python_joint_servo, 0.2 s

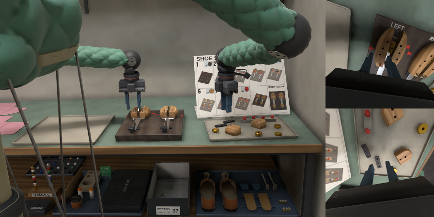R joints 50 40 -68 77 62 -78 84, 841 -324 84, 0 0 -100, -77 -64 0, 33. L joints 52 27 -76 83 56 -81 76, 787 79 79, 1 2 -100, 36 -93 -1, 37. Torso joints 945. Base. Camera -509 -623 507, 88 38 -29, 38 -92 -5
right.servo_j([0.864, 0.703, -1.184, 1.347, 1.078, -1.354, 1.468])
right.gripper.move(0.033)
left.servo_j([0.899, 0.476, -1.329, 1.456, 0.972, -1.419, 1.321])
left.gripper.move(0.037)
torso.move(0.945)
base.move(0.000, 0.000, 0.000)

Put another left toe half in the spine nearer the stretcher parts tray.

right.servo_j([0.848, 0.671, -1.189, 1.329, 1.055, -1.338, 1.485])
left.servo_j([0.906, 0.469, -1.325, 1.455, 0.976, -1.431, 1.323])
